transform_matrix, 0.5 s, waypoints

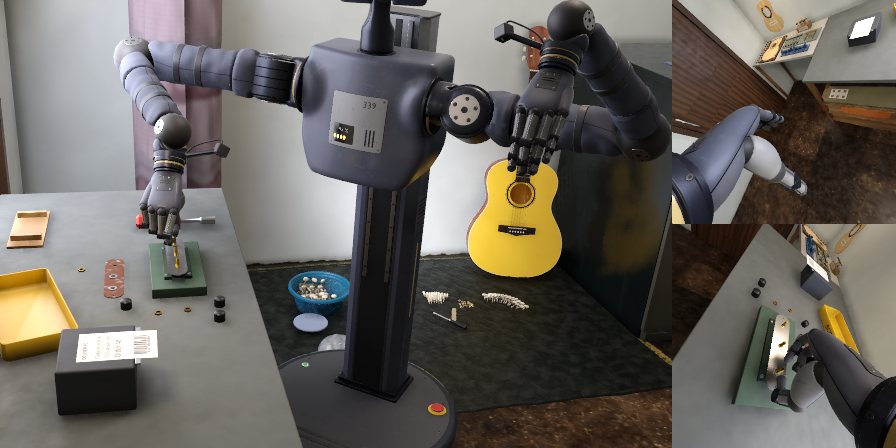R 436 -242 46, 0 0 -100, 90 43 0, 12, tips 17 27 107, 18 65 108, 7 43 73, -10 41 63, -21 39 58. L 374 410 346, 0 0 -100, -100 0 0, 96, tips 15 12 123, 21 -106 124, 4 -106 125, -13 -107 122, -28 -104 102. Camera 1607 669 740, -83 -39 -40, -45 89 6
right matrix: -0.430 0.903 0.001 0.436 0.903 0.430 0.002 -0.242 0.001 0.002 -1.000 0.046; gripper: 0.012; thumb: 0.017 0.027 0.107; index: 0.018 0.065 0.108; middle: 0.007 0.043 0.073; ring: -0.010 0.041 0.063; little: -0.021 0.039 0.058
left matrix: 0.000 -1.000 -0.001 0.374 -1.000 0.000 0.000 0.410 0.000 0.001 -1.000 0.346; gripper: 0.096; thumb: 0.015 0.012 0.123; index: 0.021 -0.106 0.124; middle: 0.004 -0.106 0.125; ring: -0.013 -0.107 0.122; little: -0.028 -0.104 0.102

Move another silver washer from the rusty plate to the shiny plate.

right matrix: -0.430 0.903 0.002 0.499 0.903 0.430 0.002 -0.269 0.001 0.002 -1.000 0.073; gripper: 0.011; thumb: 0.017 0.029 0.107; index: 0.018 0.066 0.108; ring: -0.010 0.040 0.065; little: -0.021 0.039 0.059
left matrix: 0.002 -1.000 -0.001 0.374 -1.000 -0.002 -0.001 0.410 0.001 0.001 -1.000 0.346
